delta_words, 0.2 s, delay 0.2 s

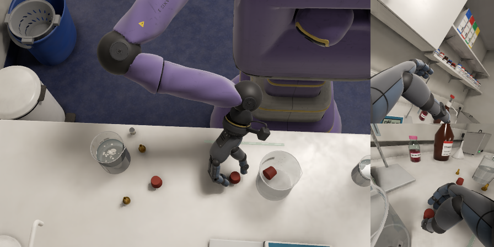R 48 1026 287, 31 83 -46, -91 12 -40, 35, tips 17 15 106, 26 65 107, 7 65 107. L 291 631 330, -99 7 -9, -6 39 92, 83, tips 17 11 104, 26 -92 107, 7 -92 107. Camera 1055, -6 92 38, 100 7 0

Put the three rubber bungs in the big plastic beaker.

R right 1 down 4 near 1 tipaway 0 close 15t500507500i500490500m500490500 L right 0 tipaway 0
